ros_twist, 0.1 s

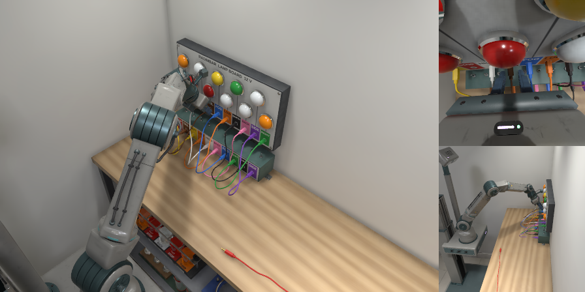R 689 283 170, 57 2 -82, 2 -100 -1, 27. Base. Camera -45 -487 960, 53 51 -68, 69 -72 1

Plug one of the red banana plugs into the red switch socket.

twist: {linear: {x: -0.153, y: -0.157, z: 0.052}, angular: {x: -0.02, y: 0.12, z: 0.44}}
gripper: {position: 0.027}
cmd_vel: {linear: {x: 0.000, y: 0.000}, angular: {z: 0.00}}
